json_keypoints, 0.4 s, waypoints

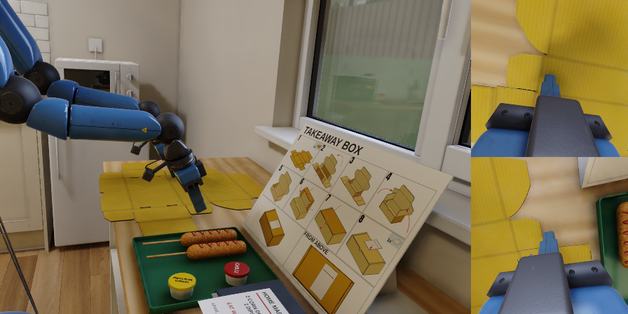R 642 -219 31, 39 0 -92, 0 -100 0, 0. L 648 103 19, 41 0 -91, 0 -100 0, 0. Base. Camera 373 -1097 417, 37 89 -26, 93 -36 7
{"right": {"points": [594.5, -218.8, 141.8, 641.7, -209.4, 31.4, 641.7, -229.4, 31.5]}, "left": {"points": [598.9, 103.2, 128.9, 647.6, 93.0, 19.3, 647.6, 113.0, 19.3]}, "base": [0.0, 0.0, 0.000]}

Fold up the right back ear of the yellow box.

{"right": {"points": [598.2, -219.1, 139.3, 644.8, -209.6, 28.7, 644.8, -229.6, 28.8]}, "left": {"points": [599.0, 104.2, 116.5, 645.9, 93.8, 6.1, 645.9, 114.2, 6.1]}, "base": [0.1, -0.3, 0.000]}
